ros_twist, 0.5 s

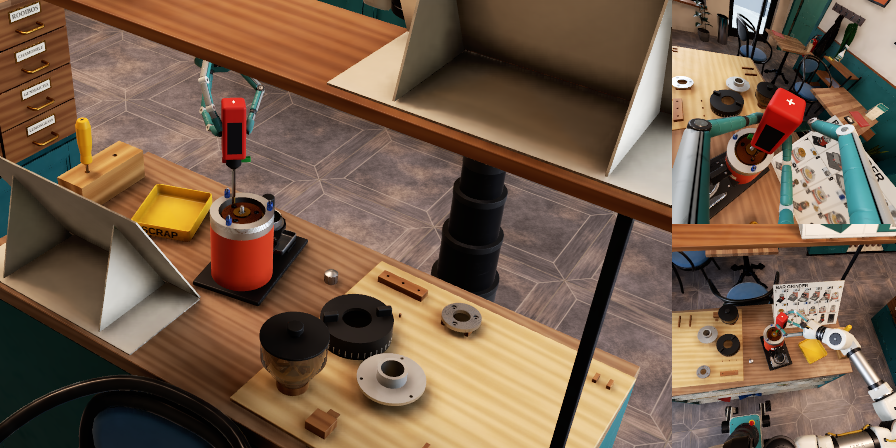R 542 -296 1159, 61 61 -50, 69 -72 -3, 30, tips 0 -40 198, 11 9 195, -6 9 195. Base. Camera 1653 625 1991, -70 -42 -58, -55 83 6

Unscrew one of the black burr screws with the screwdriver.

twist: {linear: {x: -0.001, y: 0.010, z: 0.042}, angular: {x: 0.00, y: 0.00, z: 0.00}}
gripper: {position: 0.026}
thumb: {thumb_x: 0.000, thumb_y: 0.000, thumb_z: 0.000}
index: {index_x: 0.000, index_y: 0.000, index_z: 0.000}
middle: {middle_x: 0.000, middle_y: 0.000, middle_z: 0.000}
cmd_vel: {linear: {x: 0.000, y: 0.000}, angular: {z: 0.000}}
